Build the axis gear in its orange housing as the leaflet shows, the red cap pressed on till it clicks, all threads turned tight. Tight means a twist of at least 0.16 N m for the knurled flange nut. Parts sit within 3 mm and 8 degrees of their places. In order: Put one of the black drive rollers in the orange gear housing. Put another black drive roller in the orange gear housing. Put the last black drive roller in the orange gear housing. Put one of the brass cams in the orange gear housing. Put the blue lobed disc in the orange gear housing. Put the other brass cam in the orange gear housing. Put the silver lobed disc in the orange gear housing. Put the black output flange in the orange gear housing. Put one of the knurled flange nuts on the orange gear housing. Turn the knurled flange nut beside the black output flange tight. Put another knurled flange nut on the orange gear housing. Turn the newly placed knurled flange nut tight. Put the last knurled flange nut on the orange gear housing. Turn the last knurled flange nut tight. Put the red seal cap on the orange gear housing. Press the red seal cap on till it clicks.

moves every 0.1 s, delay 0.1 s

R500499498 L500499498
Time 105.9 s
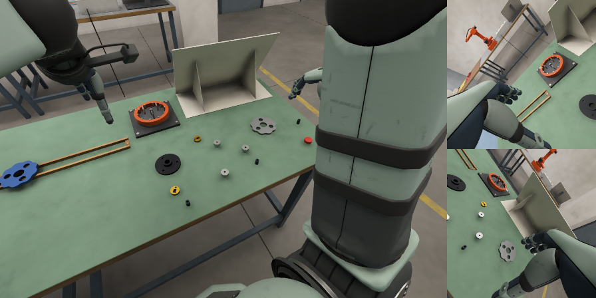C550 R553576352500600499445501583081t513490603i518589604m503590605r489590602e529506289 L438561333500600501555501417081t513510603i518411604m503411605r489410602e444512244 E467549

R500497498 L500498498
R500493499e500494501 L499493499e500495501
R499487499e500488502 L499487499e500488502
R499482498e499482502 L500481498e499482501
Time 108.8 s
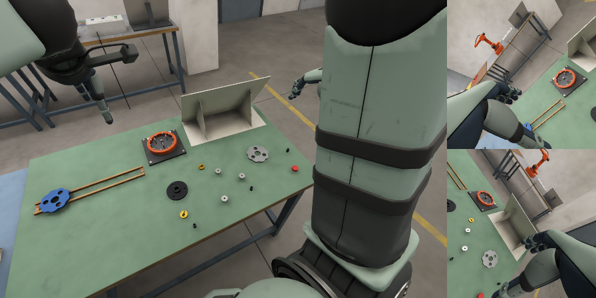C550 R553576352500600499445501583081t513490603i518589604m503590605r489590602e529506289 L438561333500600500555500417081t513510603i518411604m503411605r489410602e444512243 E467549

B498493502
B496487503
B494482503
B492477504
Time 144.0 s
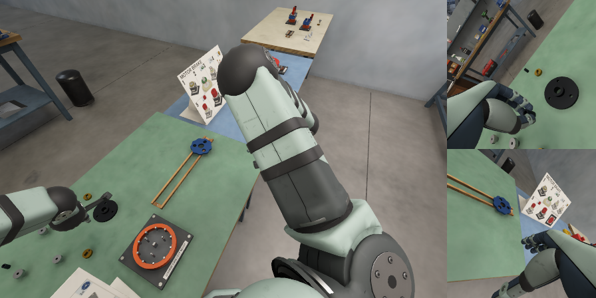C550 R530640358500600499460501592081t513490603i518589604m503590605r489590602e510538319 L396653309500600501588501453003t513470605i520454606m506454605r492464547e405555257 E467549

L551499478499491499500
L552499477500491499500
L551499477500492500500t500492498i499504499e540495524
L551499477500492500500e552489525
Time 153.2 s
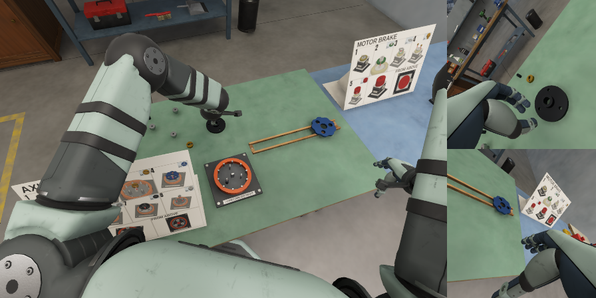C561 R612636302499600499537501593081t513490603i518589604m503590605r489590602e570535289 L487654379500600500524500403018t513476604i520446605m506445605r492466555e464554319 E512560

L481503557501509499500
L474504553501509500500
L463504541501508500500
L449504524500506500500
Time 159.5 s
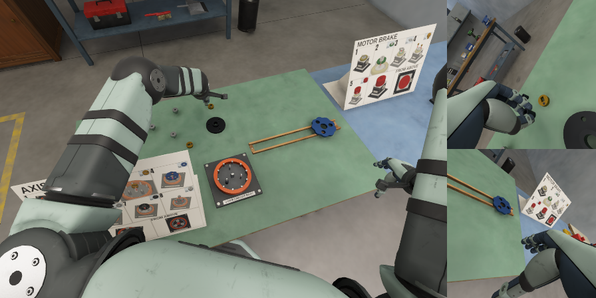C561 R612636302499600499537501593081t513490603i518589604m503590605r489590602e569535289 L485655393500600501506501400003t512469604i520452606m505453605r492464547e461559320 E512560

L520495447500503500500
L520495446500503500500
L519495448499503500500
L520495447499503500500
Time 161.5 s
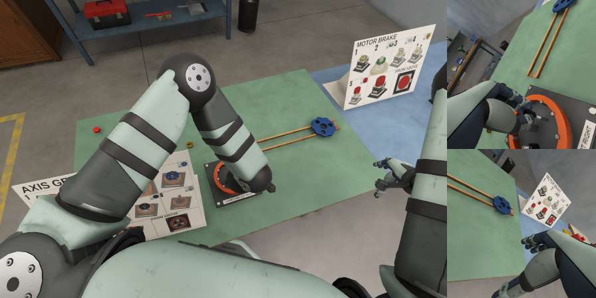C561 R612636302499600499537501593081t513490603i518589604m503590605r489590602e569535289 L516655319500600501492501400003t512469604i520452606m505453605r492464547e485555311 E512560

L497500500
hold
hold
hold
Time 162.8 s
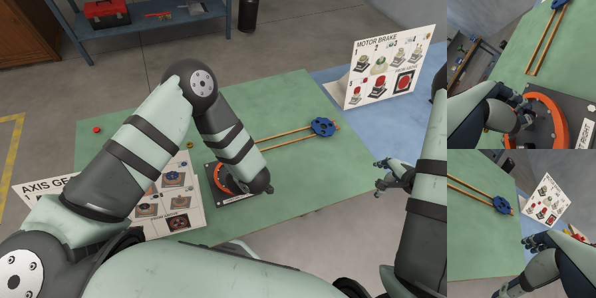C561 R612636302499600499537501593081t513490603i518589604m503590605r489590602e569535289 L515659319500600501492501400003t512469604i520452606m505453605r492464547e486557311 E512560

L499515499e497519505
L499515499t502494499i498505499m500502499e492522507
L499513499t502495499i499503499r500500501e493518505
L499510499
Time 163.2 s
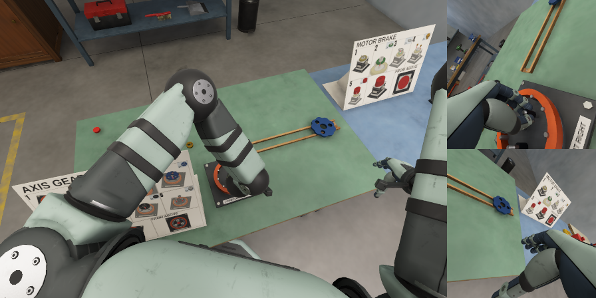C561 R612636302499600499537501593081t513490603i518589604m503590605r489590602e569535289 L515665319500600501492501400004t512470604i520453605m505453605r492464547e485564312 E512560

L499505499i499504498m500501499
Lr500501501
hold
Lt501494498
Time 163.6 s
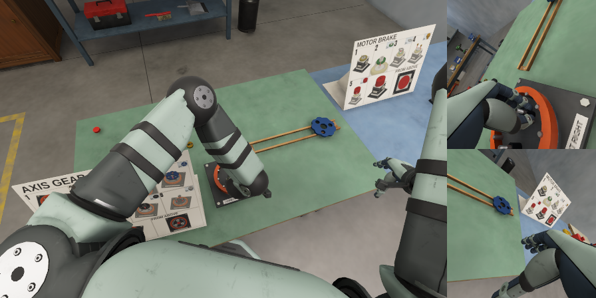C561 R612636302499600499537501593081t513490603i518589604m503590605r489590602e569535289 L515667319500600501492501400004t512470605i520453605m505453605r492464548e485567313 E512560

Lt501495499i499503499m500501500
Lt500499500i500501500
Lt500501500i500499500m500499500
hold
Lt500501500i500499500m500499500
Lt500501500i500499500m500498500
Lt500503500i500497500m500496500
Lt500505500i500494500m500494500r500500502
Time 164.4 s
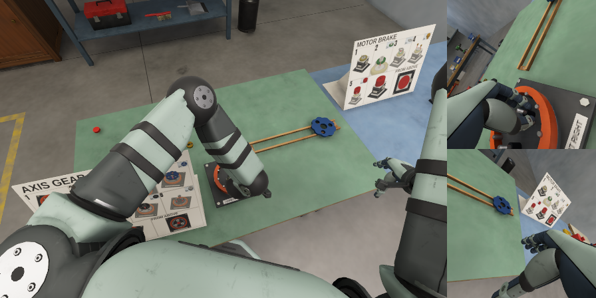C561 R612636302499600499537501593081t513490603i518589604m503590605r489590602e569535289 L515667319500600501492501400008t512472605i520451605m505451605r492465549e485567313 E512560

Li500495500r500501504
Lr500501505
Lr500501504
Lr500500503
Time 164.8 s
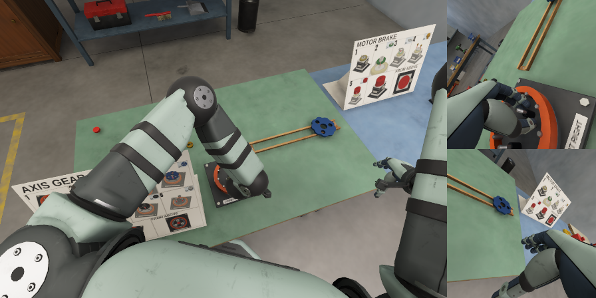C561 R612636302499600499537501593081t513490603i518589604m503590605r489590602e569535289 L515667319500600501492501400018t512476605i520446605m505446605r492466553e485567313 E512560

L499498499r500500502
L499491499
L498482499
L498471501
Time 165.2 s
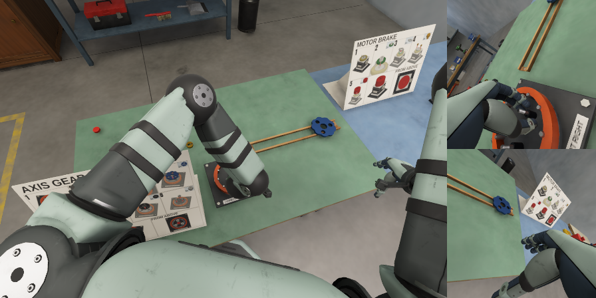C561 R612636302499600499537501593081t513490603i518589604m503590605r489590602e569535289 L515664319500600501491501400018t512476605i520446605m505446605r492466555e485564312 E512560

L497464506
L494461520
L489461534500499500500
L479463540500498500500
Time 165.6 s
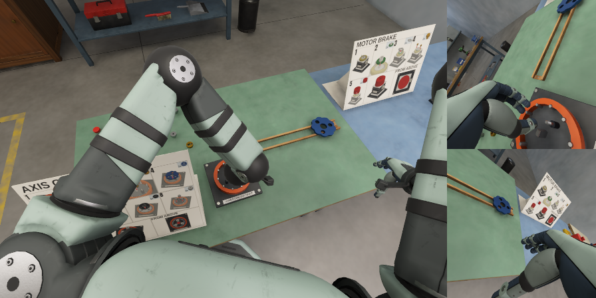C561 R612636302499600499537501593081t513490603i518589604m503590605r489590602e569535289 L513648327500600501492501400018t512477605i520446605m505446605r492466555e475551315 E512560

L469464537500498500500
L458465526e440475503
L450466515500499500500
L445468507
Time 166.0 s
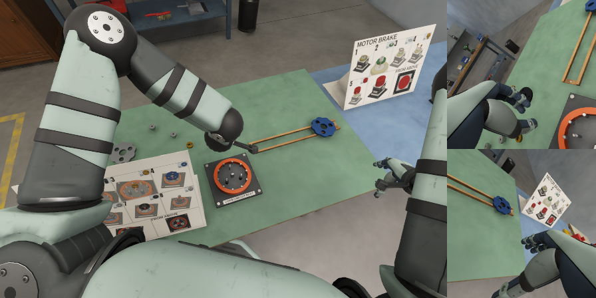C561 R612636302499600499537501593081t513490603i518589604m503590605r489590602e569535289 L497634338500600501494501400018t512477605i520446605m505446605r492466555e452539315 E512560

L444468503
L444469502
L444469502500499500500e427493471
L444469503e427501465
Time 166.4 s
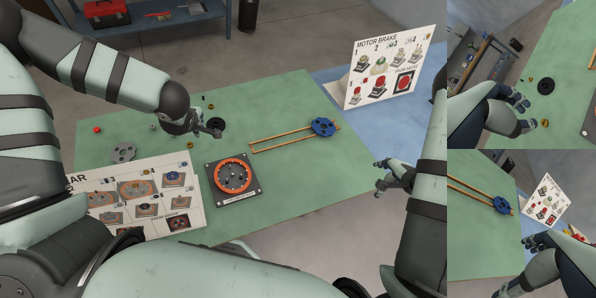C561 R612636302499600499537501593081t513490603i518589604m503590605r489590602e570535289 L474621340501600501495501400018t512477605i520446605m505446605r492466555e422532305 E512560

L445469503e432508460
L444468503e436515455
L445469502500499501500e445522456
L446469502
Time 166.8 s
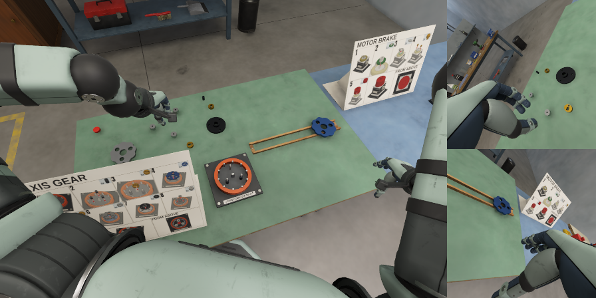C561 R612636302499600499537501593081t513490603i518589604m503590605r489590602e570535289 L452608341501600501496501400018t512477605i520446605m505446605r492466555e395538287 E512560

L448470502
L452473502
L459477502500499501500
L469482501
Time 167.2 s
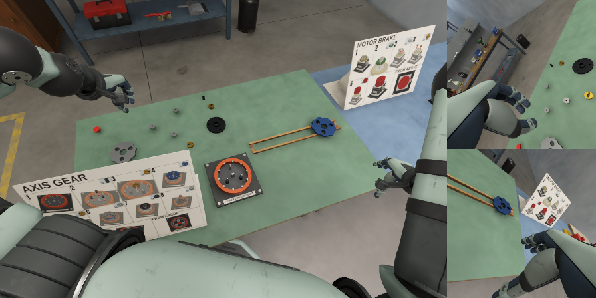C561 R612636302499600499537501593081t513490603i518589604m503590605r489590602e570535289 L432597342501600501496501400018t512477605i520446605m505446605r492466555e383551274 E512560

L477486500
L488492499
L496496499
hold
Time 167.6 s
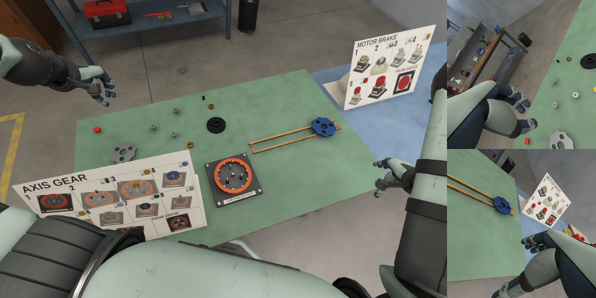C561 R612636302499600499537501593081t513490603i518589604m503590605r489590602e570535289 L425594342501600500497500400018t512477605i520446605m505446605r492466555e381554272 E512560

hold
hold
hold
L502499499
hold
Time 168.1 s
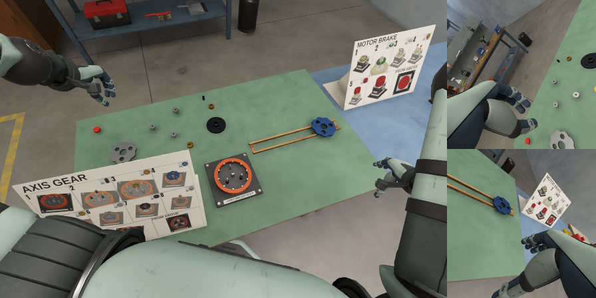C561 R612636302499600499537501593081t513490603i518589604m503590605r489590602e570535289 L425594342500600500497500400018t512477605i520446605m505446605r492466555e381554272 E512560

L502499498
hold
hold
hold
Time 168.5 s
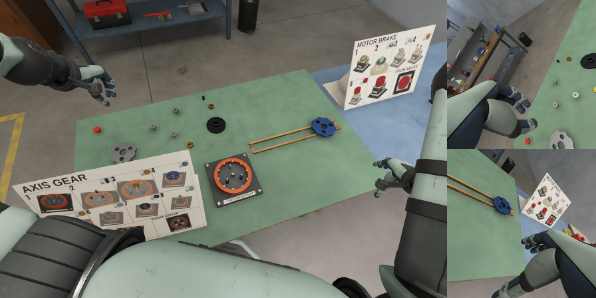C561 R612636302499600499537501593081t513490603i518589604m503590605r489590602e570535289 L426594342500600500497500400018t512477605i520446605m505446605r492466555e381553272 E512560

B500500503
B502499510
B504498522
B507497534
B508496545
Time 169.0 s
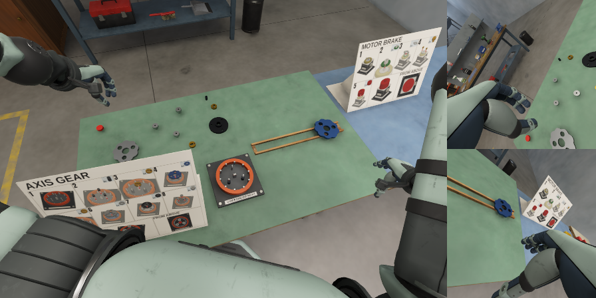C561 R612636303499600499537501593081t513490603i518589604m503590605r489590602e569535291 L426594342500600501497501400018t512477605i520446605m505446605r492466555e381553271 E512560

B510495556
L500499499 B512495565
B514495571
B514494576
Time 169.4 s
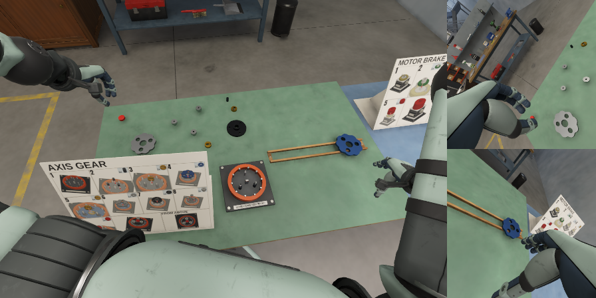C561 R612636303499600499537501593081t513490603i518589604m503590605r489590602e570535289 L426594342500600500497500400018t512477605i520446605m505446605r492466555e381553272 E512560

B515494579
B515494582
B515494580
B514494577
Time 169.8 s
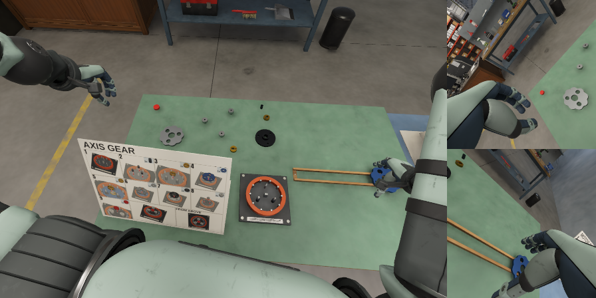C561 R612636302499600499537501593081t513490603i518589604m503590605r489590602e570535289 L426594342500600501497501400018t512477605i520446605m505446605r492466555e381553272 E512560

B514494575
B513494569
B512495561
B510496553
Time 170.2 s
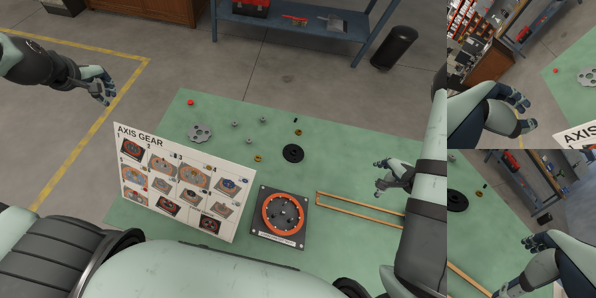C561 R612636302499600499537501593081t513490603i518589604m503590605r489590602e569535291 L426594342500600501497501400018t512477605i520446605m505446605r492466555e381554270 E512560

B508496542
B505497531
B503498520
hold
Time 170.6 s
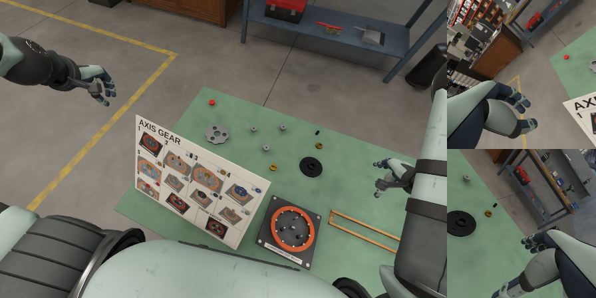C561 R612636302499600499537501593081t513490603i518589604m503590605r489590602e570535289 L426594342500600500497500400018t512477605i520446605m505446605r492466555e381554271 E512560

hold
hold
hold
hold
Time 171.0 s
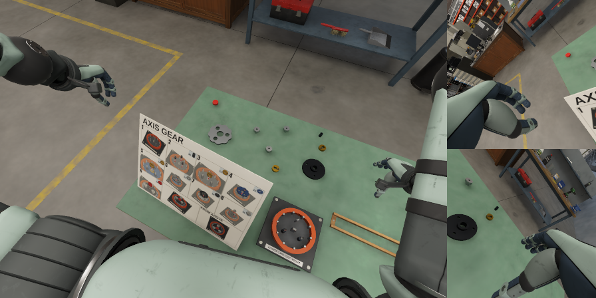C561 R612636302499600499537501593081t513490603i518589604m503590605r489590602e570535289 L426594342500600501497501400018t512477605i520446605m505446605r492466555e381553272 E512560

hold
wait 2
Rr500498500
Ri501500500m501500500r500479500
Ri502500500r501453487
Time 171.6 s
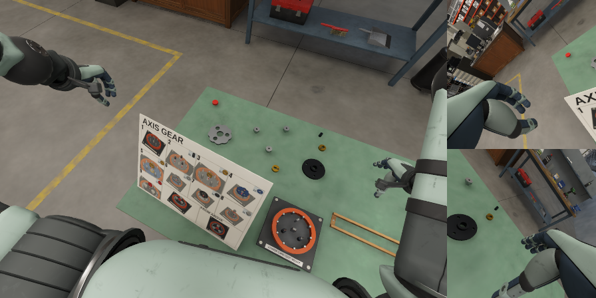C561 R612636302499600499537501593081t513490603i518589604m503590605r489589602e570535289 L426594342500600500497501400018t512477605i520446605m505446605r492466555e381553272 E512560

Rm502500500r502449465
Rr502465454
Rr501489468
Rr501498485
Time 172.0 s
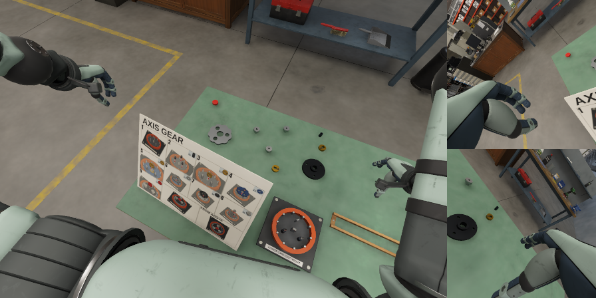C561 R612636302499600499537501593081t513490603i520589604m505590605r491534560e570535289 L426594342500600500497501400018t512477605i520446605m505446605r492466555e381553272 E512560

Rr500500495
R500500500t500502501i500495501m500498500
R500501504t500505501i500492501m500494500
R499503508t500508501i500489501m500491500
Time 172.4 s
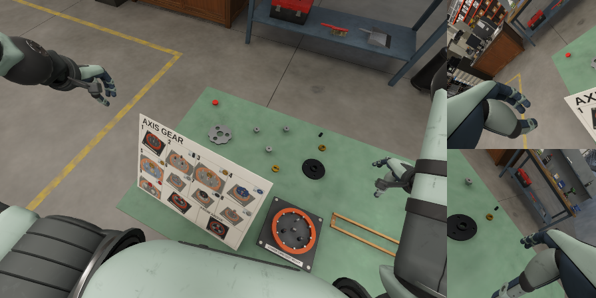C561 R612636303499600499537501593081t513491604i520584605m505588605r491534556e569535290 L426594342500600501497501400018t512477605i520446605m505446605r492466555e381553272 E512560

R499506515t500510501i500489500m500489500
R498508522t500511500i500489500m500489500
R497511531501499500500t500511500i500489500m500489500
R496514540t500511500i500489500m500489500
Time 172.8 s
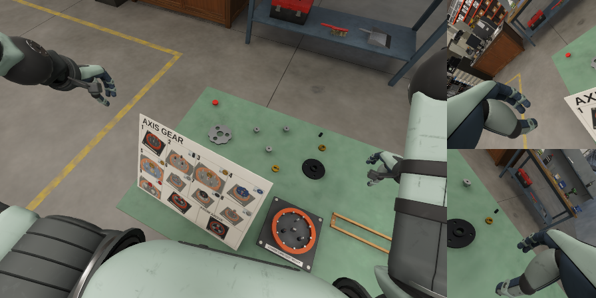C561 R611639313499600499537501593056t513504605i520571605m505574605r491534556e565539292 L426594342500600501497501400018t512477605i520446605m505446605r492466555e381553272 E512560

R495518549500499499500t500511500i500489500m500489500
R494520556500499499500t500511500i500489500m500489500
R494520558501499500500t500510500i500495500m500489500
R494521559501499500500t500509500i500496500m500495500e497529509
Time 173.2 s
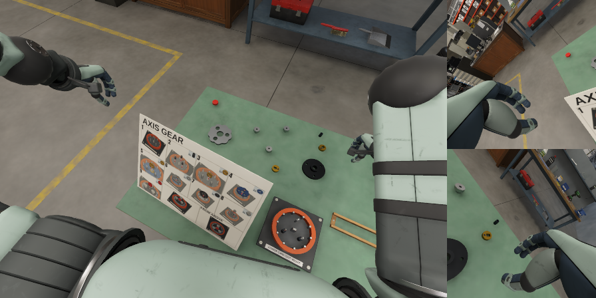C561 R609648335500600499535501594031t513516605i520558606m505561605r491534556e560548296 L426594342500600500497500400018t512477605i520446605m505446605r492466555e382553272 E512560

R495521558501499500500t500503500m500496500e502532508
R495520555501499499500m500499500e508534507
R496518550501499499500t500508498i500495499m500494499r500500499e511533504
R496517541t500502500i501500500m500499500r501500500e513533503
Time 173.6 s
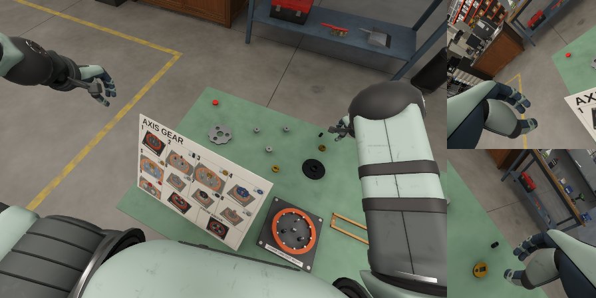C561 R607655356500600500534500594025t513520605i520557606m505558605r491534556e561558299 L426594342500600501497501400018t512477605i520446605m505446605r492466555e381553272 E512560

R498516527501499500500t500506499i500497499m500497499r500500499e511530501
R500514515t500498500i500502500m500502500r500500501e510524500
R501509505t500498500
hold
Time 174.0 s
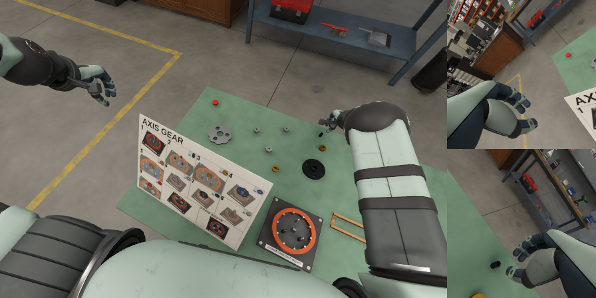C561 R606662367500600500533500594018t513524604i520555605m505556605r492534555e565569299 L426594342500600500497500400018t512477605i520446605m505446605r492466555e381554272 E512560

hold
hold
R498507500
R496516501
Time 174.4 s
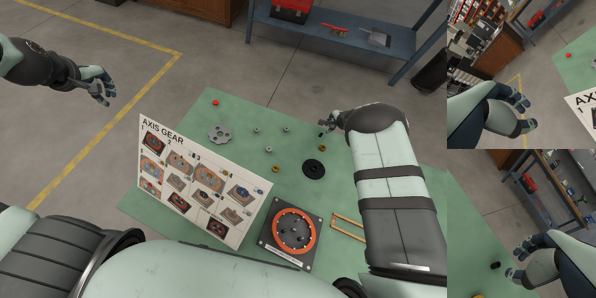C561 R605663367500600500533500594022t513522604i520556605m505557605r492534556e566571299 L426594342500600501497501400018t512477605i520446605m505446605r492466555e381554272 E512560

R497522500
R499520499
R500517498
R500513498
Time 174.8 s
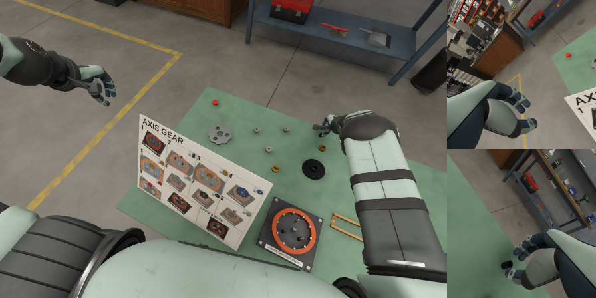C561 R604671367500600500533500594022t513522604i520556605m505557605r492534556e567577299 L426594342500600500497500400018t512477605i520446605m505446605r492466555e381554272 E512560

R500507498500500500500
hold
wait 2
Rt500503500i500498500m500497500
Rt500504500i500496500m500496500
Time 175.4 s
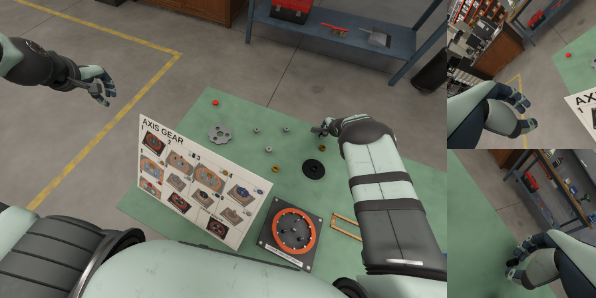C561 R604674367500600500533500594021t513522604i520556605m505556605r492534556e568580298 L426594342500600501497501400018t512477605i520446605m505446605r492466555e381554272 E512560

Rm500496500
Rt500503500i500496500m500496500
Rt500503500i500496500m500496500
Ri500496500m500496500
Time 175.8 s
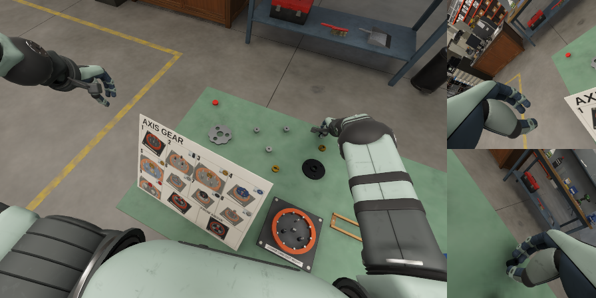C561 R604674367500600500533500594013t513526604i520552605m505552605r492534556e568580298 L426594342500600500497500400018t512477605i520446605m505446605r492466555e381554272 E512560

Rt500503500i500496500m500495500
Rt500503500i500496500m500495500
Rt500503500i500495500m500495500
Rt500499500i500495500m500501500
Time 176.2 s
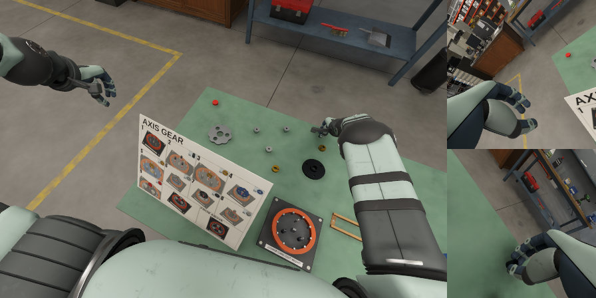C561 R604674367500600500533500594006t513529604i520547606m505547606r492534556e568580298 L426594342500600500497500400018t512477605i520446605m505446605r492466555e381554272 E512560

Rt500502499i500499499m500499499r500500499
Rt500507498i499499499m500497498r500500498
Rr500500497
hold
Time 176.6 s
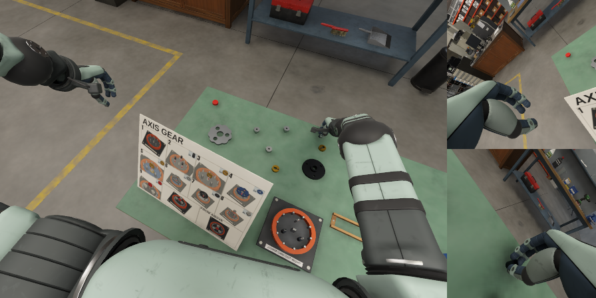C561 R604674367500600500533500594005t513529604i520547605m505547605r492534555e568580298 L426594342500600500497500400018t512477605i520446605m505446605r492466555e381554272 E512560

R500497499t500505499i500498499r500500498
R500492499r500500498
R501484499r500500498
R501477499
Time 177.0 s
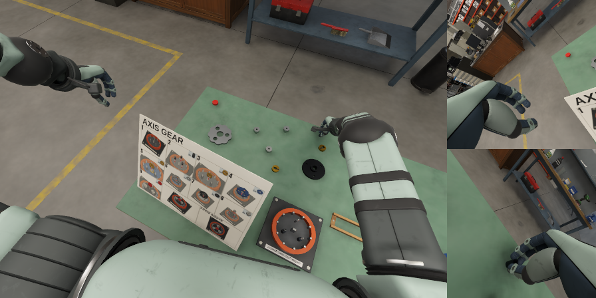C561 R604671367500600500533500594005t513529604i520547605m506547605r492534552e567577299 L426594342500600500497500400018t512477605i520446605m505446605r492466555e381554272 E512560

R500469498r500501498
R500462498i499497499
R500461498t501506498r500501498
R501465498
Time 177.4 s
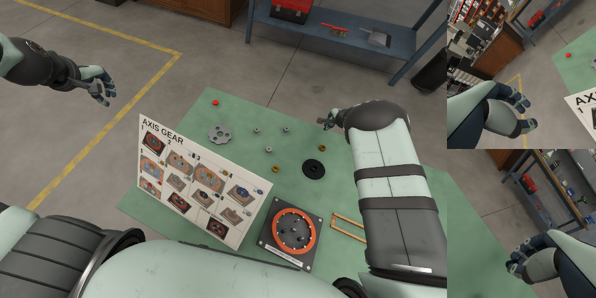C561 R604657367500600500533500594004t513529604i520546605m506547605r492535550e564565299 L426594342500600500497500400018t512477605i520446605m505446605r492466555e381554272 E512560

R501476498r500501499
R501489499
Rt500505499
hold
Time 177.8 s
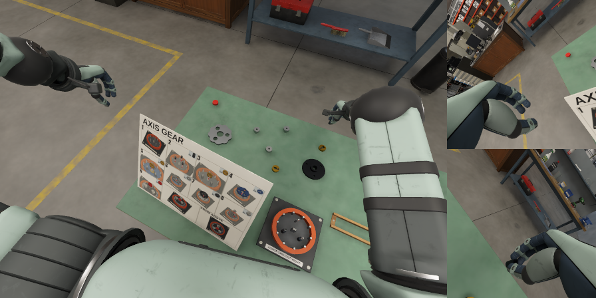C561 R604651367500600500533500594004t513530604i520547605m506547605r492536549e563560299 L426594342500600501497501400018t512477605i520446605m505446605r492466555e381554272 E512560

hold
B497497500
B490489500
B480478501
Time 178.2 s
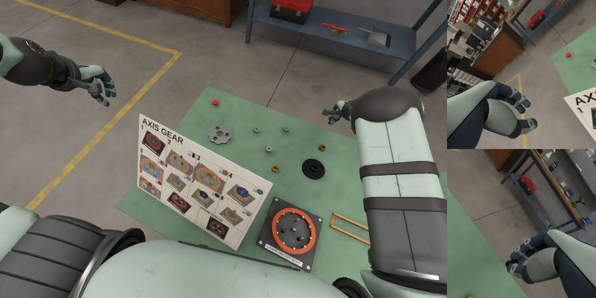C561 R605651366500600500533500594004t513529605i520547605m506547605r492536549e564560297 L426594342501600500497500400018t512477605i520446605m505446605r492466555e383553270 E512560

B471468501
B463460501
B459456501
B461458501
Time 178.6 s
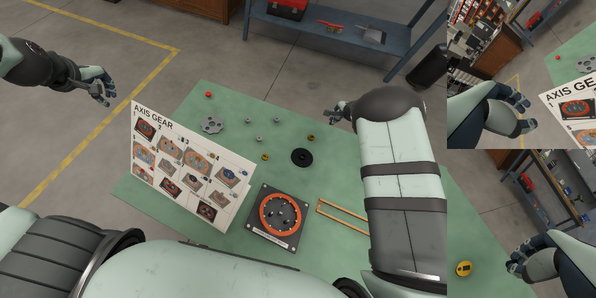C561 R605650367500600500533500594004t513529605i520547605m506547605r492536549e563560299 L426593341500600501497501400018t512477605i520446605m505446605r492466555e381553272 E512560

B465462501
B472470501
B483481500
B493492500
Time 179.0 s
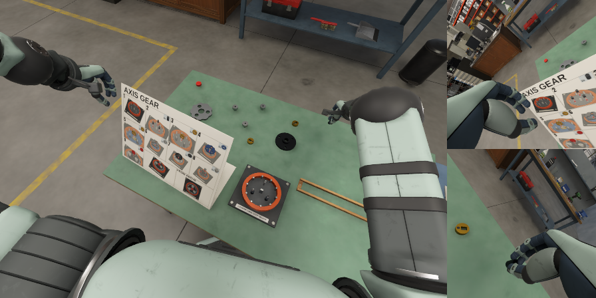C560 R604651368500600500533500594004t513529605i520547605m506547605r492536549e562561301 L425593343500600501497501400018t512477605i520446605m505446605r492466555e380553274 E512560

hold
Rt500505498i499498499
hold
hold
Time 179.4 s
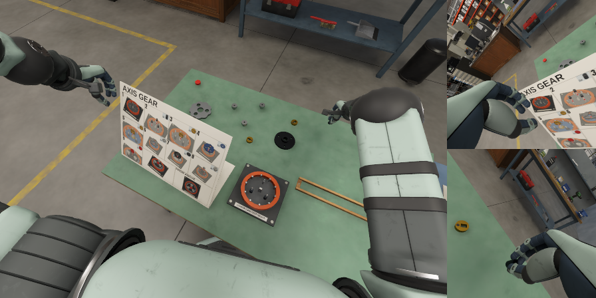C561 R604651367500600500533500594005t513529604i520547605m506547605r492536549e564561298 L426594342500600500497500400018t512477605i520446605m505446605r492466555e382553271 E512560

hold
hold
hold
hold
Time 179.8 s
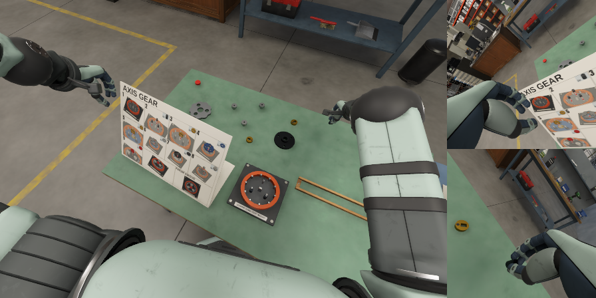C561 R604651367500600500533500594005t513529604i520547605m506547605r492536549e563560299 L426594342500600501497501400018t512477605i520446605m505446605r492466555e381554272 E512560

hold
R500499498
R498499496500499500500
R496499494500497500500
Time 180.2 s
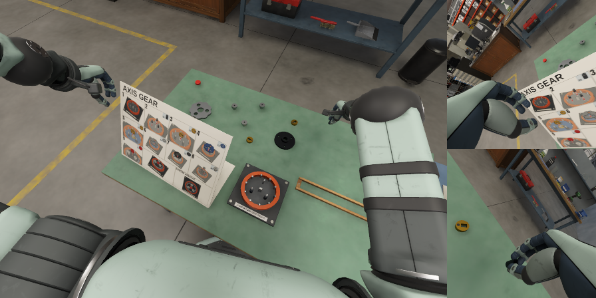C561 R604651367500600500533500594005t513529604i520547605m506547605r492536549e563560299 L426594342500600500497500400018t512477605i520446605m505446605r492466555e381554272 E512560

R494499493500496500500
R493499492500496500500
R487499488500494500500
R481499483500491500500
